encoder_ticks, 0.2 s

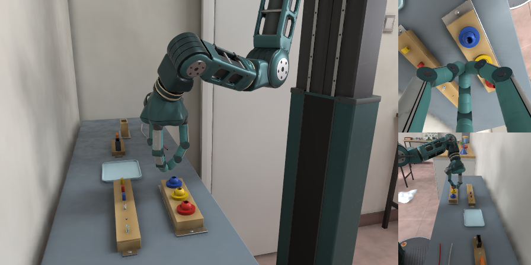R joints -18 7 98 -41 -102 -100, 428 37 89, 1 0 -100, -30 95 0, 1, tips 0 -8 153, 8 5 152, -8 5 153. Torso joints 833. Camera 669 640 347, -45 -85 -28, -88 47 1
1846,2132,3165,1580,893,913,1,0,-8,153,8,5,152,-8,5,153,833

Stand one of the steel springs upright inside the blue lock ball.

1859,2085,3211,1581,900,902,0,0,-4,150,3,2,150,-4,2,150,833
